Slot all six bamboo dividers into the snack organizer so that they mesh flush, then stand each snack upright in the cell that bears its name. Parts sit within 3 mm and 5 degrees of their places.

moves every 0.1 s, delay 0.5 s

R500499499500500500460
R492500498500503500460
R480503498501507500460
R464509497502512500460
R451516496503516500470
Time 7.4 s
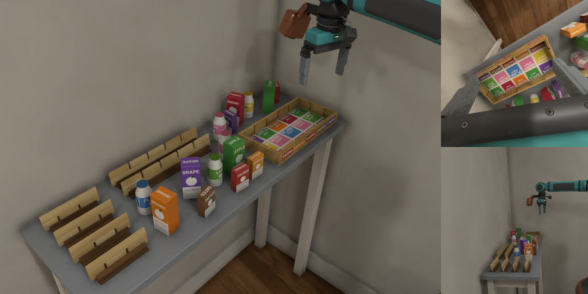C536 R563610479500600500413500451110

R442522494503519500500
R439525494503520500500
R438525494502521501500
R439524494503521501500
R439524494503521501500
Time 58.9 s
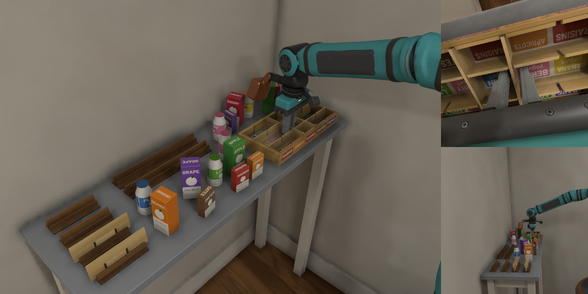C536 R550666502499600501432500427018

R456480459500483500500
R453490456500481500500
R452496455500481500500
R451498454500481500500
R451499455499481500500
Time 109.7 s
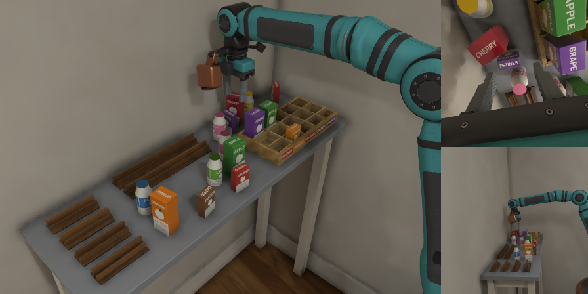C536 R506645513501600500567500426056

hold
hold
hold
hold
R502498500
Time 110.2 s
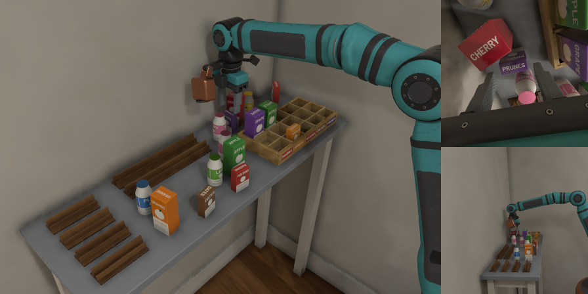C536 R504652513500600500567500426056

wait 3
R502509500500501500500
R502519501500503500500
R502522501
R501518500500501500497
R501510499
R501505499
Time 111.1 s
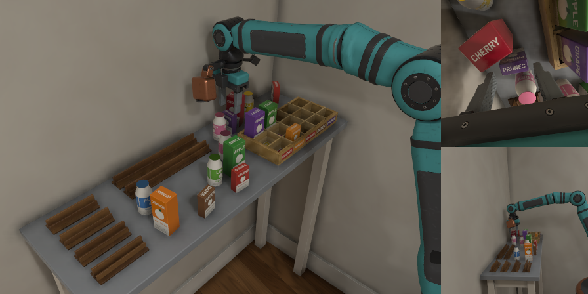C536 R505653514500600500567500426056

hold
hold
R501499500500500500497
hold
R501499500500500500497
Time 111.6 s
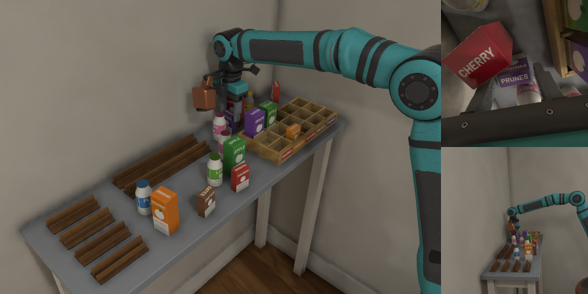C536 R505661514500600500565500424056

hold
R501498499500500500497
hold
R501498499500500501497
hold
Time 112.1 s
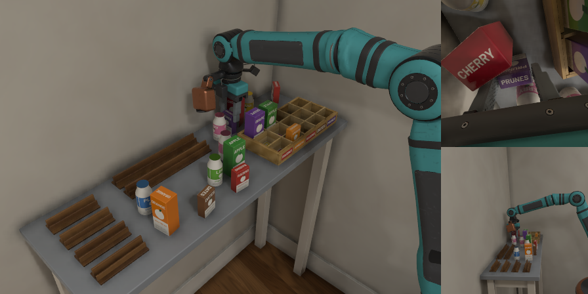C536 R505661514500600500565500424047

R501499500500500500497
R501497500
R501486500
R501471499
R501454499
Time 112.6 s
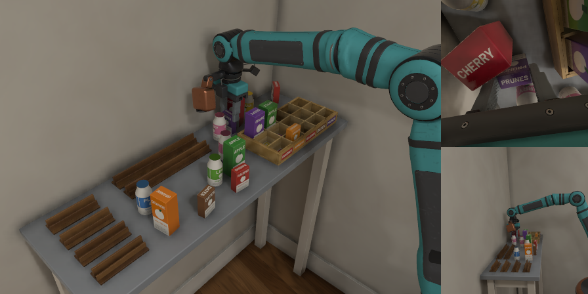C536 R505661514500600500565500424045

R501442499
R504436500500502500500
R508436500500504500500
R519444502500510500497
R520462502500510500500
